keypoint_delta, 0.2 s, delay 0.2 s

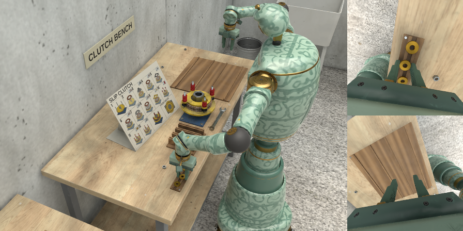R 317 1057 1946, 0 100 0, 81 0 -58, 43. L 33 1253 1106, 0 100 0, -91 0 41, 29. Base. Camera 1273, 0 63 78, 100 1 0

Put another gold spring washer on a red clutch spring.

R500500500 L501453511525500488473500512 B500500500
